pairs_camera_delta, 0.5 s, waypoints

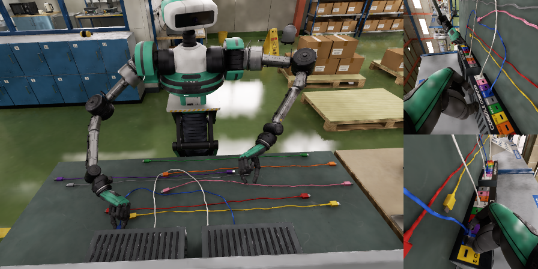R -307 342 822, 4 98 -17, 100 -5 -6, 4, tips 15 33 124, 16 59 126, 7 45 62, -10 43 56, -22 42 51. L 184 174 842, 3 97 -24, 100 -3 -1, 9, tips 15 -30 124, 15 -64 125, 7 -43 74, -10 -40 66, -22 -39 60. Base. Camera 795, -3 -81 -59

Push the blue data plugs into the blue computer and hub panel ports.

R: position x=+1 y=+7 z=-8 rotation rx=+0.0 ry=+0.4 rz=+0.0 grip=-4 thumb thumb_x=+2 thumb_y=+17 thumb_z=-6 index index_x=+3 index_y=-16 index_z=-6 middle middle_x=+0 middle_y=+0 middle_z=+1 ring ring_x=-1 ring_y=+0 ring_z=+0 little little_x=+1 little_y=-1 little_z=+1 | L: position x=+0 y=+1 z=+0 rotation rx=-0.1 ry=+0.2 rz=-0.3 grip=-1 thumb thumb_x=+0 thumb_y=+0 thumb_z=+0 index index_x=+0 index_y=+0 index_z=+0 middle middle_x=+0 middle_y=+0 middle_z=-1 ring ring_x=+0 ring_y=+0 ring_z=-1 little little_x=+0 little_y=+0 little_z=+0 | base forward=+0 left=+0 turn_left=+0.0
